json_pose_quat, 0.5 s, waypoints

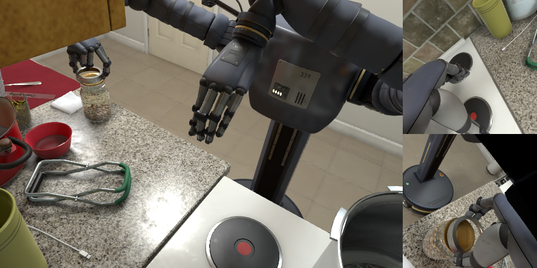R 440 -476 155, 1 0 -100, -45 89 0, 64, tips 15 7 124, 24 85 125, 6 88 125, -10 43 56, -22 41 51. L 508 -37 252, 0 0 -100, -100 0 0, 96, tips 15 12 123, 21 -106 124, 4 -106 125, -13 -107 122, -28 -104 102. Camera 887 158 559, -67 -38 -64, -56 83 9
{"right": {"position": [0.440, -0.476, 0.155], "rotation": [0.002, -0.232, 0.973, -0.002], "gripper": 0.064, "thumb": [0.015, 0.007, 0.124], "index": [0.024, 0.085, 0.125], "middle": [0.006, 0.088, 0.125], "ring": [-0.010, 0.043, 0.056], "little": [-0.022, 0.041, 0.051]}, "left": {"position": [0.508, -0.037, 0.252], "rotation": [0.000, 0.707, -0.707, 0.000], "gripper": 0.096, "thumb": [0.015, 0.012, 0.123], "index": [0.021, -0.106, 0.124], "middle": [0.004, -0.106, 0.125], "ring": [-0.013, -0.107, 0.122], "little": [-0.028, -0.104, 0.102]}}

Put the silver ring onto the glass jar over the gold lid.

{"right": {"position": [0.434, -0.478, 0.151], "gripper": 0.049, "thumb": [0.017, 0.037, 0.120], "index": [0.022, 0.071, 0.124], "middle": [0.007, 0.073, 0.123], "little": [-0.021, 0.041, 0.052]}}
